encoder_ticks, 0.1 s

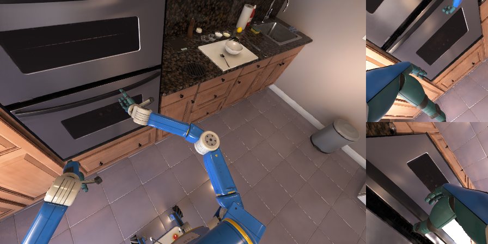R joints 94 40 -70 65 51 -50 -128, 853 -82 1104, 97 14 21, 20 3 -98, 65, tips 15 8 125, 21 87 126, 4 89 125. L joints 67 66 -29 111 69 -99 49, 569 225 1025, 0 0 -100, -100 0 0, 96, tips 15 12 123, 21 -106 124, 4 -106 125. Torso joints 454. Base. Camera 228 88 1779, 39 -43 -81, -56 -81 16
3119,2503,1249,2791,2631,1484,587,65,15,8,125,21,87,126,4,89,125,2809,2804,1716,3310,2837,926,2610,96,15,12,123,21,-106,124,4,-106,125,454,0,0,2048

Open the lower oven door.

3135,2446,1253,2668,2668,1518,516,56,16,19,125,21,82,126,4,85,125,2809,2804,1717,3310,2837,926,2610,96,15,12,123,21,-106,124,4,-106,125,454,0,0,2048
